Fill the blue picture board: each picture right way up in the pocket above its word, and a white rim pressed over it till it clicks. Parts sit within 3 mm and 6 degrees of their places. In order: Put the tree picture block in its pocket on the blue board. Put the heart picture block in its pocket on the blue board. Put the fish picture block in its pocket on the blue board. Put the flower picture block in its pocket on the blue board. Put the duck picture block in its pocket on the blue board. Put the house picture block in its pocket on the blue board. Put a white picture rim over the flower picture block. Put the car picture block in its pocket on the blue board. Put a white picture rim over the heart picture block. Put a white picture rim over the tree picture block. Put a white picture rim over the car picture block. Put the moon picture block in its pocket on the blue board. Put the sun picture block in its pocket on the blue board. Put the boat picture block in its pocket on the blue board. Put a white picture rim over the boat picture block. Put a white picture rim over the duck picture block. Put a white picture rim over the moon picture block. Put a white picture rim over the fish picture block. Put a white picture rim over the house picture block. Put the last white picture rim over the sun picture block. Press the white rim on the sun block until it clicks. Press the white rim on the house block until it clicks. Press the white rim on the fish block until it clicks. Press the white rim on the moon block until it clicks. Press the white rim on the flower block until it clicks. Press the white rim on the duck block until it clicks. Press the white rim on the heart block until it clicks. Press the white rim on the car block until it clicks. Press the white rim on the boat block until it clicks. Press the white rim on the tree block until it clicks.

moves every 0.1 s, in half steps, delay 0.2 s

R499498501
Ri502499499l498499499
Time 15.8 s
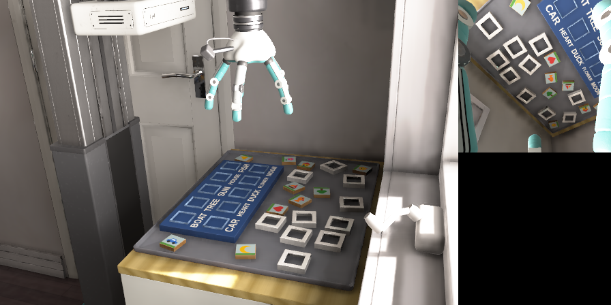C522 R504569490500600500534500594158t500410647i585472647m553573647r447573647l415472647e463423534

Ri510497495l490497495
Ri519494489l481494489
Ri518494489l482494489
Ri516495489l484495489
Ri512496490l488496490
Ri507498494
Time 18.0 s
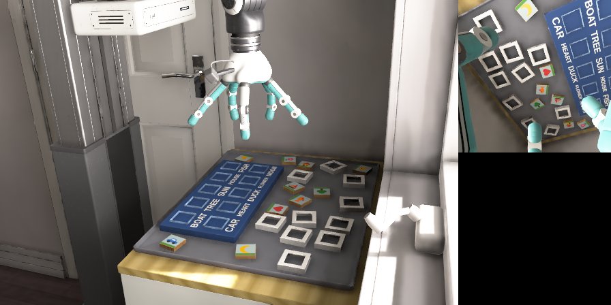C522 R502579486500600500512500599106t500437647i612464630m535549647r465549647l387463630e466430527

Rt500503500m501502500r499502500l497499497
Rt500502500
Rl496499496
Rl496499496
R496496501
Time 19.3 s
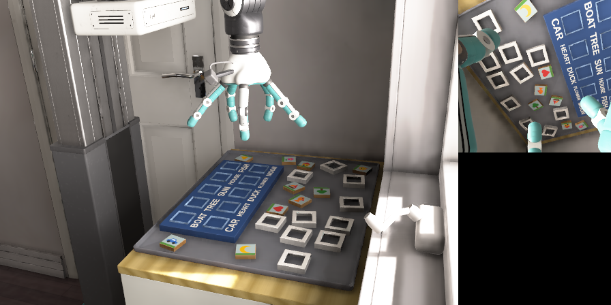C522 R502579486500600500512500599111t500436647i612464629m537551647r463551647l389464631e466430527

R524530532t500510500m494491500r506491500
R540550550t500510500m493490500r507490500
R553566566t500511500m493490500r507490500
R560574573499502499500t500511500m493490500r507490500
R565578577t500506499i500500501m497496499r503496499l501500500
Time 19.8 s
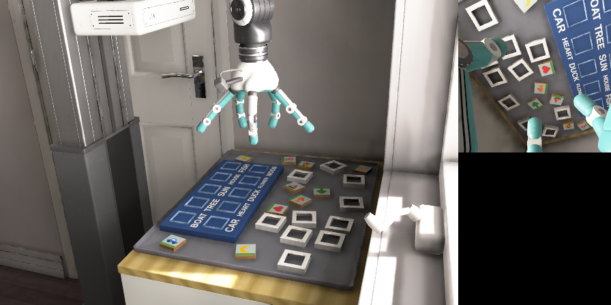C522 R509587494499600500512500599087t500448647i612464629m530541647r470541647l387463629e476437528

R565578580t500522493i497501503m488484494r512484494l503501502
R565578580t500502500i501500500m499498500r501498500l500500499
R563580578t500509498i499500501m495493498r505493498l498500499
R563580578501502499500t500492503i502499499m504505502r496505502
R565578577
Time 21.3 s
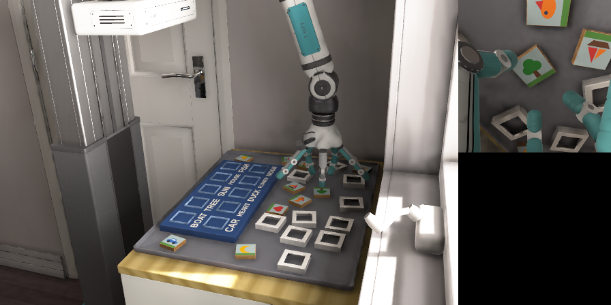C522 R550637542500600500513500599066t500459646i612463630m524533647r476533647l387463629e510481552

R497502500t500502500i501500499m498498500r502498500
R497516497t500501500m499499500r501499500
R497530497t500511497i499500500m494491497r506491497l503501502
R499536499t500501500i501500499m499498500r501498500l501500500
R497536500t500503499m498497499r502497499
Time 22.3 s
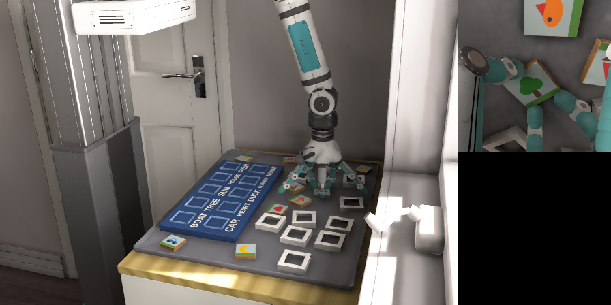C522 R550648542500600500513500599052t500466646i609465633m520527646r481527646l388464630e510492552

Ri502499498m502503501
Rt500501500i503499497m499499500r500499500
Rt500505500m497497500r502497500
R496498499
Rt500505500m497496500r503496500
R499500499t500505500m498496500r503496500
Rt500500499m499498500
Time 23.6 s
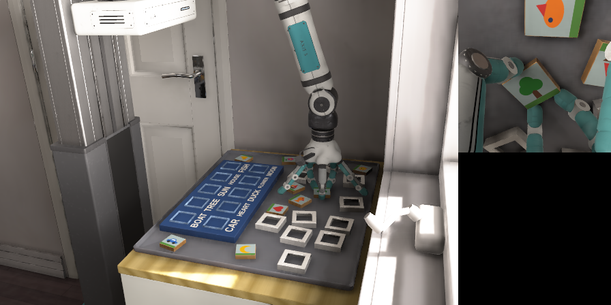C522 R550648541500600500513500599046t500469646i605466636m518525646r482525646l392465633e510491552

R496476499500502500500l504501503
R489462497500506500500
R474456495500514500500
R450456491500530500500
R425460485500546500500
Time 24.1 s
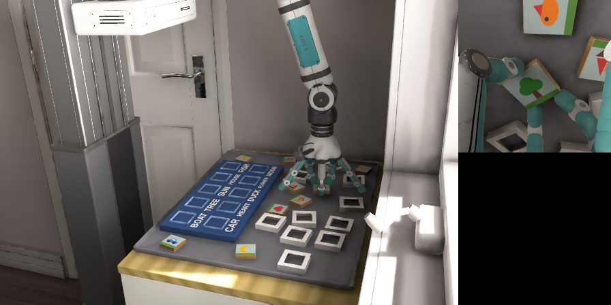C522 R549642541500600500516500599046t500469646i605466636m518525646r482525646l397466637e510484552

R402466480500558500500i499500500l502501501
R389472479500566500500
R381484479501570501500
R381494479501572501500i496502503l503501502
R382498477501572501500i494502504
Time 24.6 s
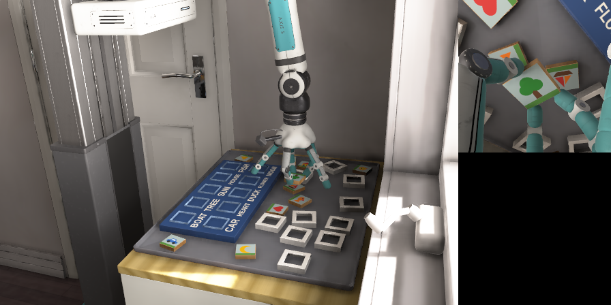C522 R526633537500600500561500579046t500469646i604466637m518525646r482525646l399467639e505470544

R381500479500572500500
R381500479500572500500
R381500479500572500500
R382502477499572501500
R385506480499570501500
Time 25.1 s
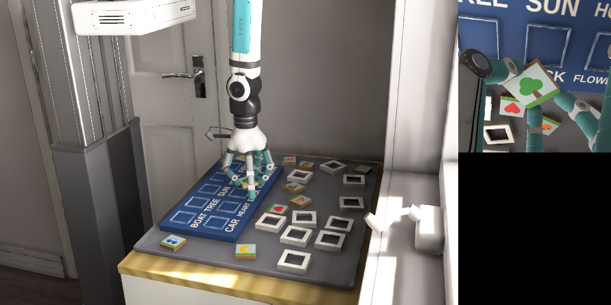C522 R495633532500600500597500524046t500469646i598468640m518525646r482525646l402468641e496469528

R399512483500562500500
R418516487500550500500m500497500r500496499
R448516491499532501500
R470512496499518501500
R487504499
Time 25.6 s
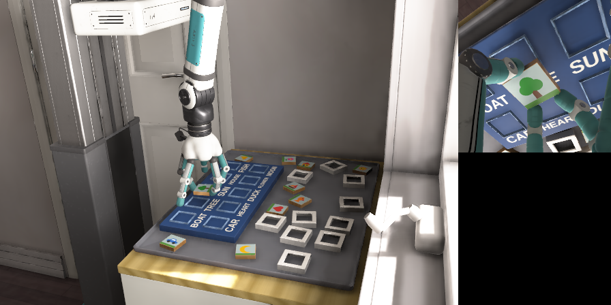C522 R469636527500600500595500469047t500469647i598468640m518525646r482525646l402468641e483475510

hold
hold
R499500501500500500500
hold
hold
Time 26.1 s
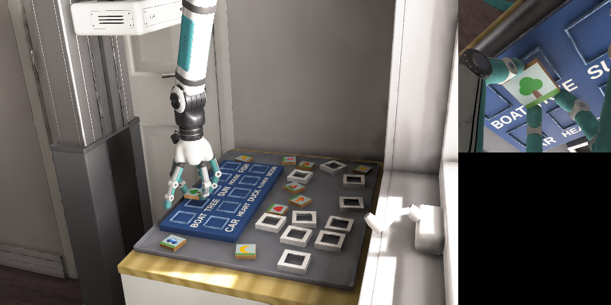C522 R466637527500600500594500465047t500469647i598468640m518525647r481525646l402468641e482476509

hold
R500506500t500504499i501500500r501498499l499500499
R501514501500498500500t500503499i502499499l498499498
R501518501i504499498m501498499l496499497
R500518500t500502499i504499497r500499500l495498497
R499514501i504499497r499499500l495498497
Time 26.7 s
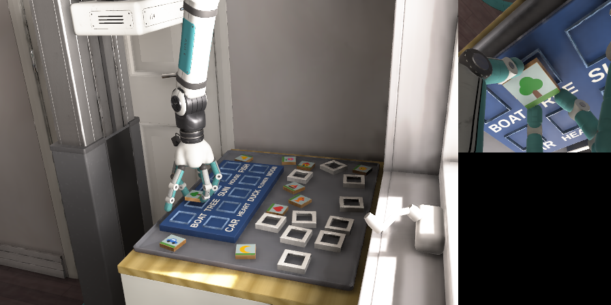C522 R467640527500600500594500465047t500468647i601467639m518525647r482525646l400468639e483478509

R500510500i504499497m500499500l496499497
Ri504499497l497499498
R497502500l497499498
Ri502499498m501501501
Rl499500499
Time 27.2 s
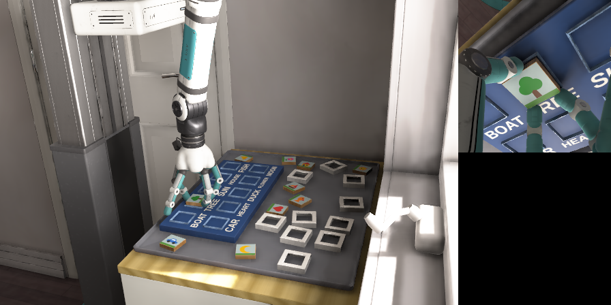C522 R467642527500600500594500465047t500468647i606466635m518524646r481525646l393465635e483481509

Rl497499498
Ri501500499m500500501
hold
Ri501500499l499500499
Rt500502500r500499500l501500500
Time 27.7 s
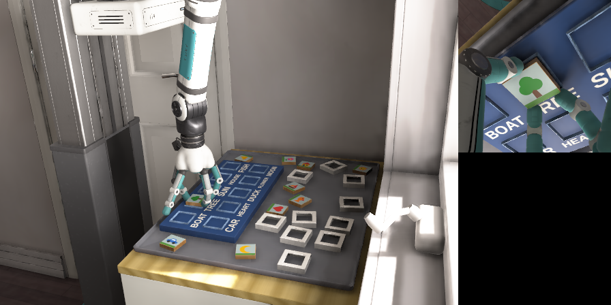C522 R467642527500600500594500465047t500468647i607465634m518525646r481525646l391465633e482481509

Rt500501500l501500501
Rt500499500i499500501m501500500r500501500
Ri499500501m501501500r499501500
hold
Rt500499500m501502501r499501500
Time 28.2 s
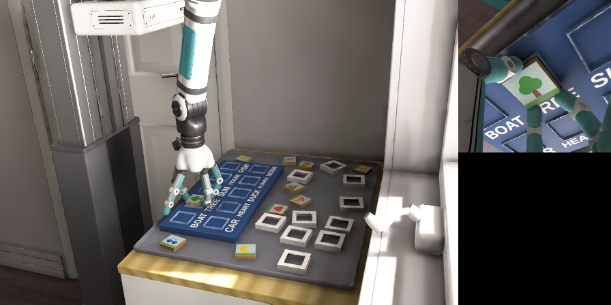C522 R467642527500600500594500465048t500466647i608465634m518524645r481526646l391464633e482481509

R497502503500500500500t500497500m503504501r498503500
hold
Rm504505501
Rm504505502
R499498501m504506502
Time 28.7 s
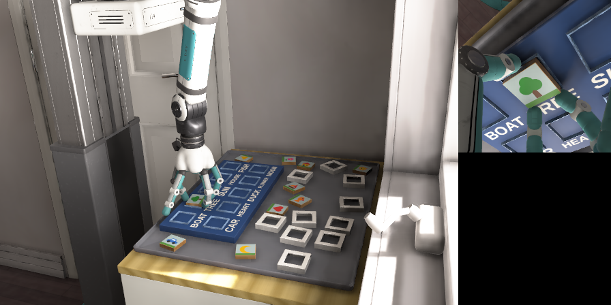C522 R467642527500600500594500465053t500463647i607465634m519526645r479529646l392464633e482481509

R499490501m504506502
R500478500i502500499m502502501l499500499
R507466499i504499497m500499500l497499497
R521460496500502500500i504499496
R548466494500504500500i503499497m499499500l497499497
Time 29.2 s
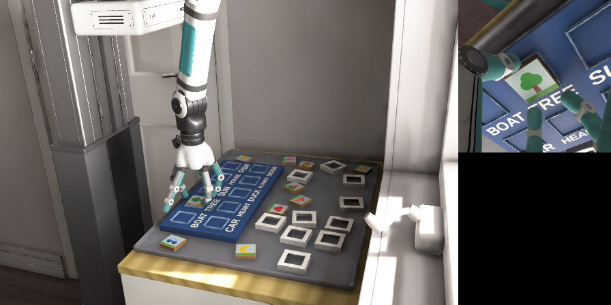C522 R468638527500600500594500465058t500463647i609465633m522530647r479529647l391464633e483477510

R579478488500504500500i502499498
R604488485500506500500i502499498l498500499
R620496480500506500500i504499496l499500499
R627502482501506501500
R626506480501506501500i503499497
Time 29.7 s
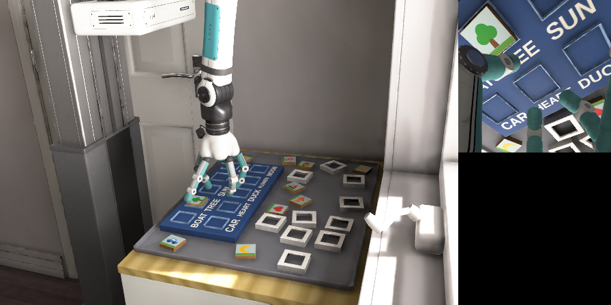C522 R490633523500600500592500461057t500463647i610464631m522529646r479529647l387464629e492469522

R610512482500506500500
R592516483499506499500
R561516489
R532512495500502497500
R511506497
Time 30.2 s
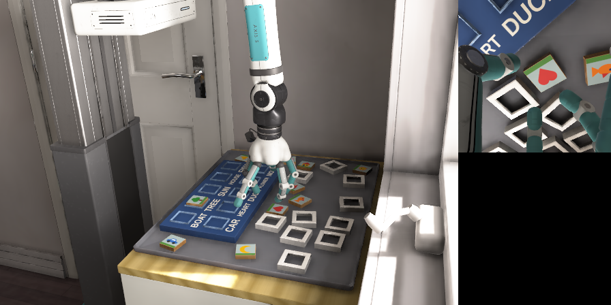C522 R517637519499600500590501457057t500463647i611464631m522529646r479529647l388464629e499475530

hold
hold
hold
hold
hold
R499498499
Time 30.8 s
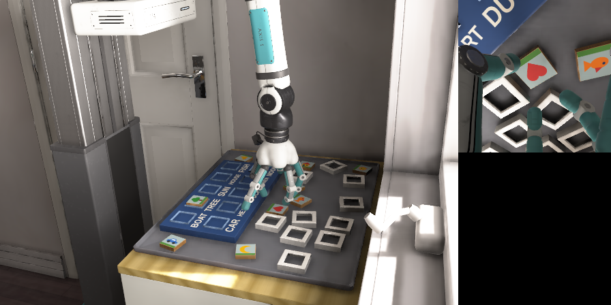C522 R519638518500600500590500456057t500463647i611464631m522529646r479529647l388464629e499476530

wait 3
R499514501
R500530500
R500538500
R500536500
R497528500
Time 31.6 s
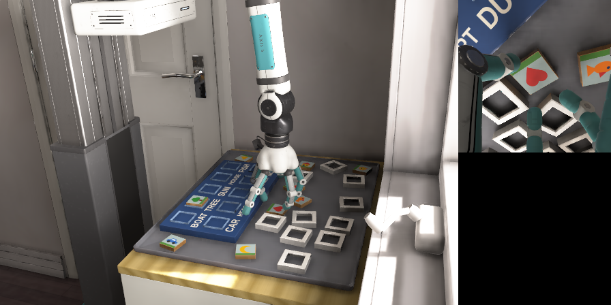C522 R519643518500600500590500456057t500463647i611464631m522529646r479529647l388464629e500481529

R497520500
hold
hold
R499502501t500502499i502499498m499499500r501499500
R497502503t500506499m497497500r503497500
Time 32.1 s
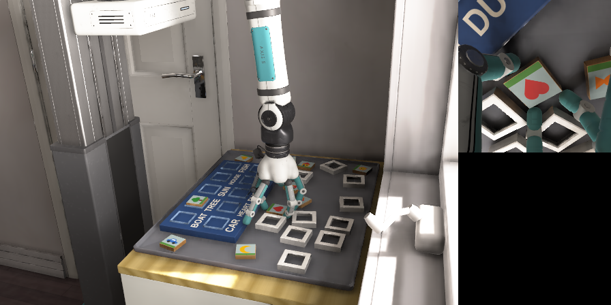C522 R519647518500600500590500456057t500463647i611464631m522529646r479529646l388464629e500485529

Rt500505500
Rt500504500m497497500r503497500
Rt500504500m497497500r503497500
Rt500499500m498496500r502496500
Rt500500501m501500500r499500500
Rt500503499i499500501m499498499r501498499l502500502
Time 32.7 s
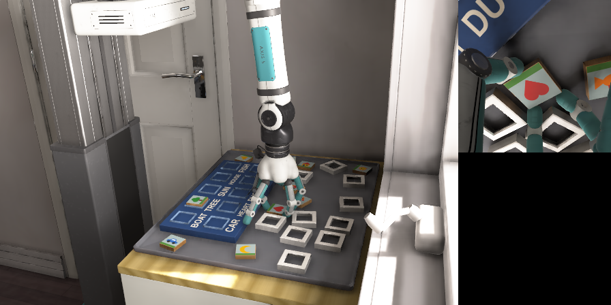C522 R519647518500600500590500456048t500468647i613463629m519526647r481526647l388464629e500485529

Rt500505498i496501503l504501504
Ri495502505m498497499r502497499l506502505
R499492501i495502505l506502505
R496480501t500504499i494502505l506502505
R494464500500506500500i496501503l506502505
R492456500500516500500l506502504
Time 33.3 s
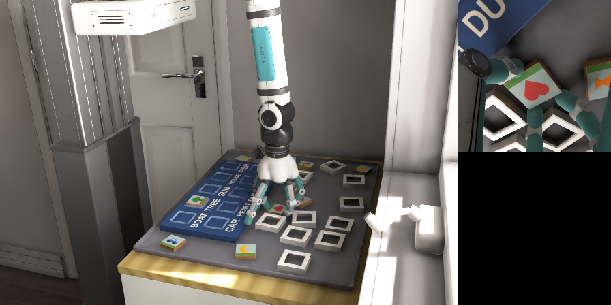C522 R519647519500600500590500456047t500469646i608465634m518526646r482526646l394465634e500484530

R486456500500536500500
R477460500500556500500
R470466499500576500500l502501501
R465470499500588500500
R463482500500592500500
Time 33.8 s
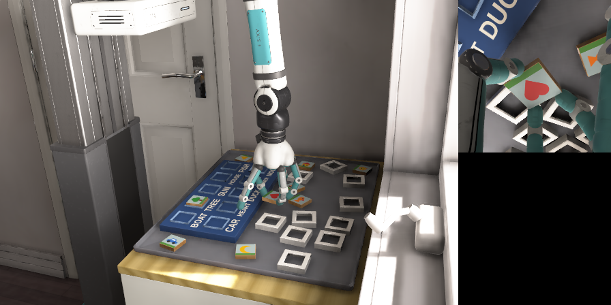C522 R516636519500600500572500430047t500469646i601467639m518526646r482526646l400467639e498473529

R463492500500594500500
R463500500500594503500
R463500500501594504500
R465500502500586500500
R469498500497578497500
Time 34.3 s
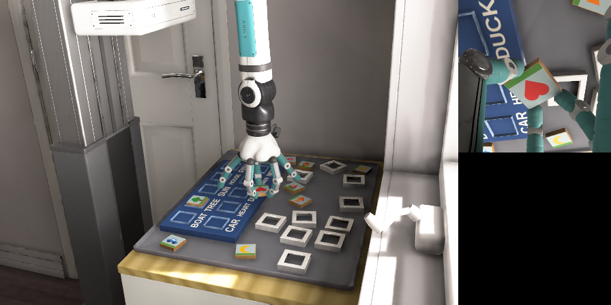C522 R506633519499600501494501400047t500469646i601467639m518526646r482526646l401468640e495470526

R469498500497578497500
R467498502499584499500
R463500503501590501500m499497499r501496499
R462500502503594500500
R460500500501596499500
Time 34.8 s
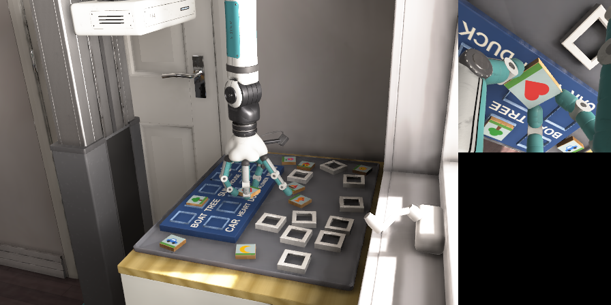C522 R498633519500600499426499433047t500469646i601467639m518526646r482526646l401468640e493469523

R462502502500594497500
R465508502500592497500
R467514502500584500500
R475516500500562500500
R486514500500538500500
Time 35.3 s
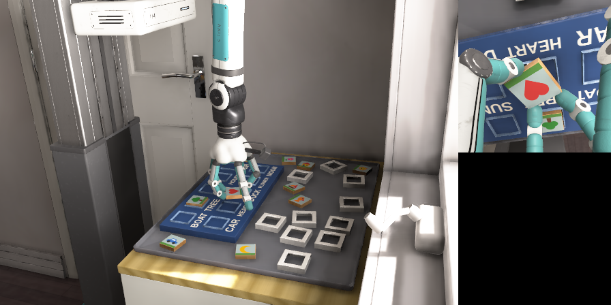C522 R489635519500600500400500510047t500469646i601467639m518526646r482525646l401468640e489471518

R493510501500520500500
hold
R497500500
hold
hold
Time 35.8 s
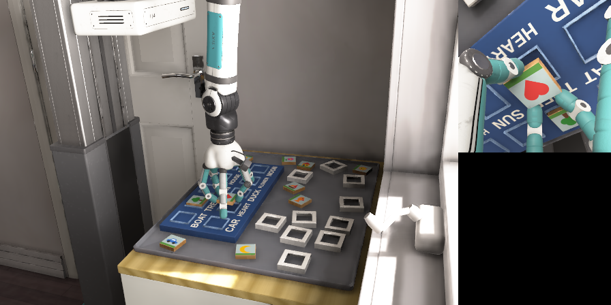C522 R486638519500600500406500535047t500469646i601467639m518526646r482525646l401468640e489473517

hold
R500506500m500497499r500497499
R501514501t500503499i505499496m501498500l499499499
R500518503r500498500l497499498
R499516501t500502499i506498495l496499498
R499514499i507498495m501499500r499499500l495499497
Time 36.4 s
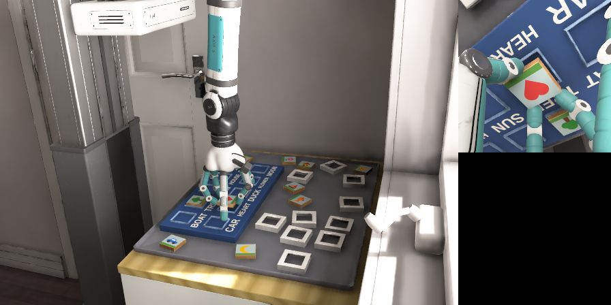C522 R487640519500600500406500535047t500469647i601467639m519526646r481525646l401468639e489476516

R499508499l496499497
R499504501i506498495l497499497
Rl497499498
Rm500499500l497499498
Rt500501500r501498500
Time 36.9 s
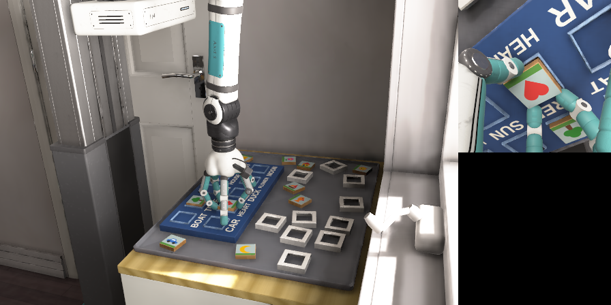C522 R487643519500600500406500535049t500469646i609465633m519526647r481526647l394466635e490478516

hold
Rl499499499
Ri501500499
Rr500499499
hold
Rt500501500i500500501m500499500r500499500
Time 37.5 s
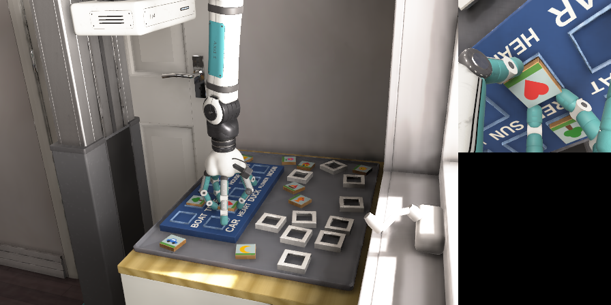C522 R487643519500600500406500535049t500468647i609465632m519526647r481526647l393465634e490478516

Rt500499500m500501500r500500501
Rm501501500r500501500
Rt500499500r499501500
Rt500498500m501501500r499501500
Rt500497500m502503500r498503500
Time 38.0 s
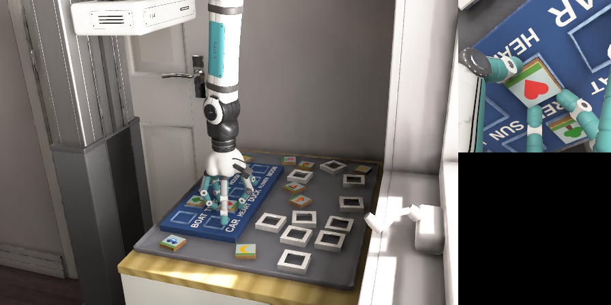C522 R487643519500600500406500535051t500467647i608465633m520527647r481527647l392465634e490478516

Rt500497500r498503500
Ri503499497m501502500l498500498
Ri504499496l496499497
R497496500l496499497
R497488500l497499497
R500478500499498499500i502499498
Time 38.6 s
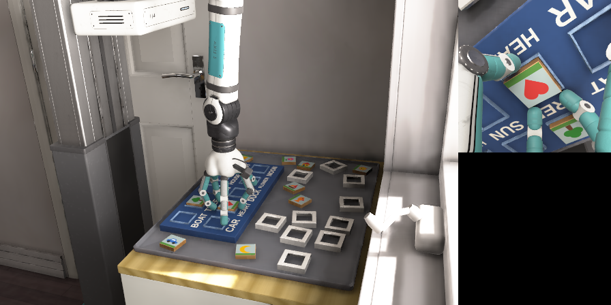C522 R487643519500600500406500535057t500464647i608465633m521530647r479530647l389464631e490478516

R507466501500494500500l499500499
R520460505500486500500l496499496
R544466512500468500500l496499496
R570476518500450500500i504499496
R595488520500436500500l498499498
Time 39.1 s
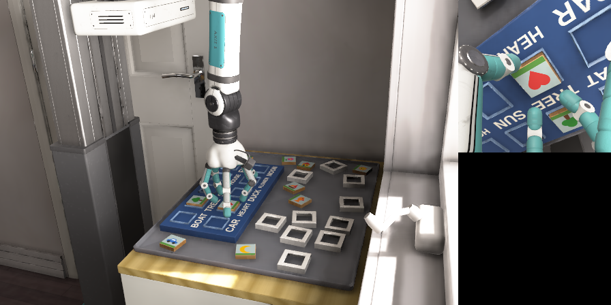C522 R490635520500600500404500527057t500464647i608465634m521530647r478530647l390464632e491470520

R609496526501426501500
R615502526500420500500
R612506526500422497500l497499497
R599512524501430499500
R584516520501442499500
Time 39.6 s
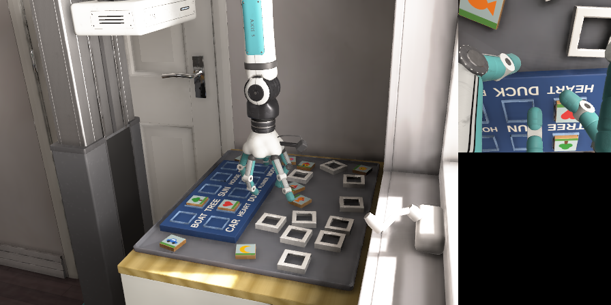C522 R520634526500600500410500457057t500464647i608465634m521530647r478530647l389464631e501472536

R555516512501462499500
R531512505499478499500
hold
R500500500501498499500
hold
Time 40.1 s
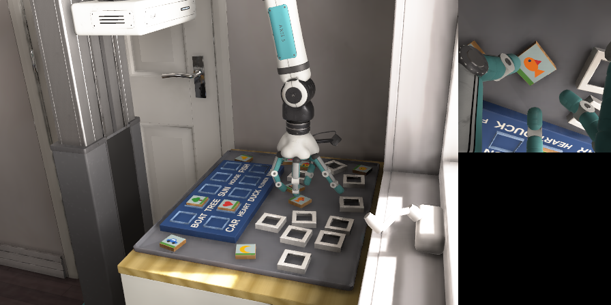C522 R534638529500600499428499430057t500464647i608465634m521530647r478530647l389464631e505478541

hold
R497514500
R497530500
R497538500
R499534499
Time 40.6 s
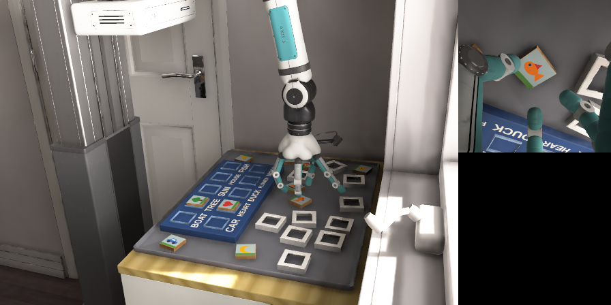C522 R534640530500600500428500431057t500464647i608465634m521530647r478530647l389464631e506481541

R499528499
R499520499
hold
R497502500
hold
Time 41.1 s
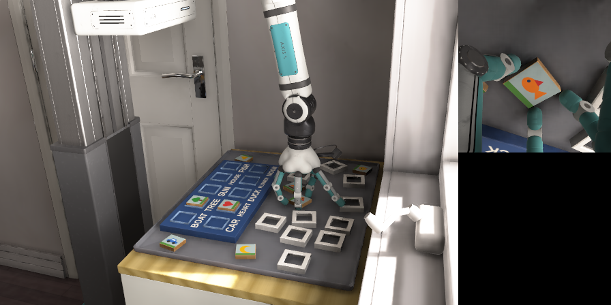C522 R534647529500600500428500431057t500464647i608465634m521530647r478530647l389464631e506487541

hold
Rt500504500i505498495m498497500r502497500
Rt500506500m497496500r503496500
hold
Rt500506500m497496500r503496500
Rm497496500r503496500
Rt500501500m500499500r502498500
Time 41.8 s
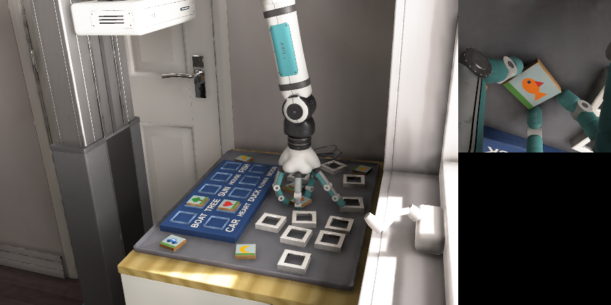C522 R534647529500600500428500431050t500468647i609465633m519527647r480527647l389464631e506487541

Rt500504498i503499497m499497499r502497499l499500499
R497504500t500506497i500500499m498496498r502497498l502501501
Ri498500501r503496498l503501503
Rt500506498i498501502m497496499l503501503
R497496500i499500501l502500501
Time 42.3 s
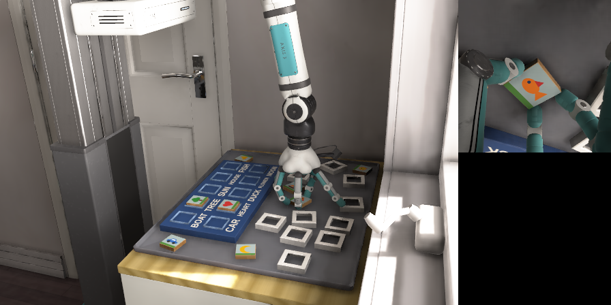C522 R534647529500600500428500431047t500470647i607465635m518526646r481526646l393465634e506487541

R497486500500500500500
R496472501500496500500
R492460506500490500500i499500501m499495498r501496499l504502503
R486456514500474500500l506502504
R476458527500450500500
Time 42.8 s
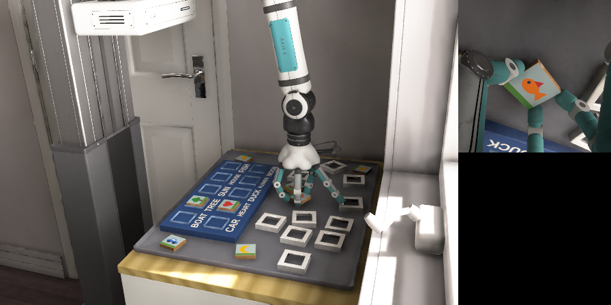C522 R533643530500600500430500428046t500470647i606466636m518526647r482526646l395466636e506482541

R466462537500430500500
R460466547500414500500
R455476551501404501500
R454488553501400501500
R454496550500404500500
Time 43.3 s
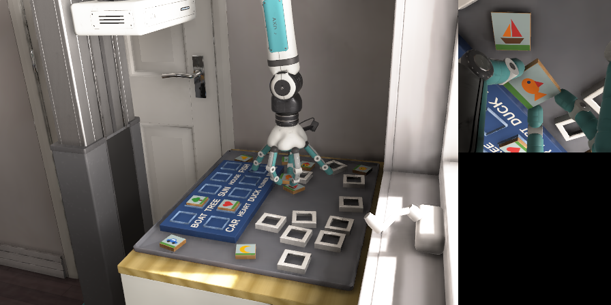C522 R525634540500600500489500401046t500469647i605466636m518526646r482526646l401468639e506471547

R457500547499410499500
R458500546500414497500m499495499r500496499
R458498549500410500500
R454498550500404503500
R453498551500400503500
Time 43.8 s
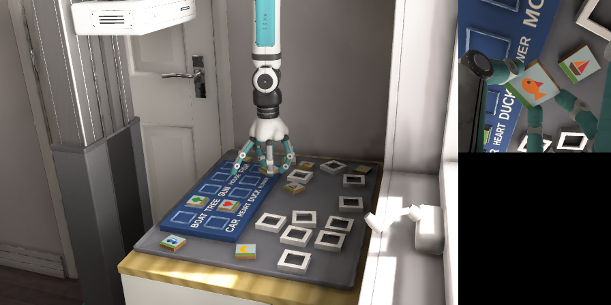C522 R514633554501600500568500426046t500469647i605466636m518526647r482525646l401468640e508469555

R454500553500400500500
R454498553501400499500
R453498551500400500500
R453498551500400500500
R454500553500400500500
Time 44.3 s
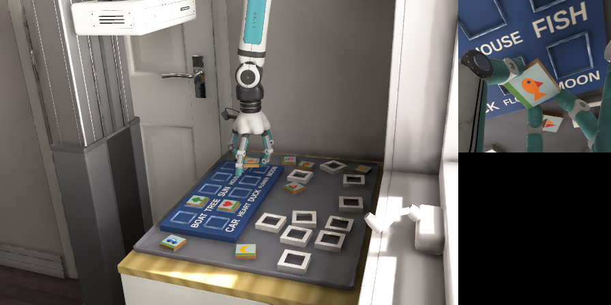C522 R502633568500600500600500509046t500469647i605466636m518526647r482525646l401468640e510469567

R454502553501400501500
R454506550501404501500m500495498r499496499
R458512543501416499500
R468516536501430499500
R478516523500454500500
